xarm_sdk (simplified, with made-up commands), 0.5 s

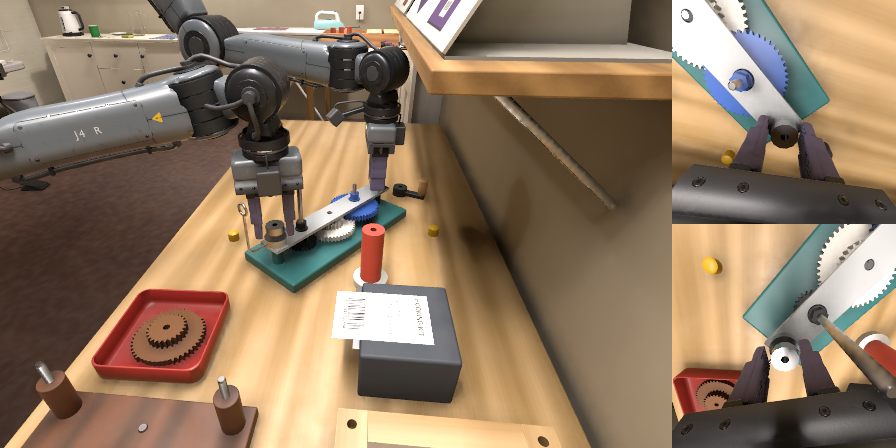R 416 -104 90, 0 0 -100, 96 29 0, 37. L 577 108 78, 0 0 -100, -8 100 0, 37. Base. Camera 559 -579 409, -8 84 -54, 100 9 0
right.set_servo_cartesian([416.4, -103.8, 90.4, 179.8, 0.0, 106.7])
right.set_gripper_position(339)
left.set_servo_cartesian([577.1, 108.2, 77.7, -180.0, -0.3, -175.3])
left.set_gripper_position(334)
base.move(0.0, 0.0, 0.0)

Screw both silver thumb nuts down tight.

right.set_servo_cartesian([417.2, -103.2, 90.5, 179.8, -0.1, 85.2])
right.set_gripper_position(185)
left.set_servo_cartesian([577.8, 108.7, 78.2, -179.9, 0.2, -199.8])
left.set_gripper_position(180)
base.move(0.0, -0.1, 0.0)
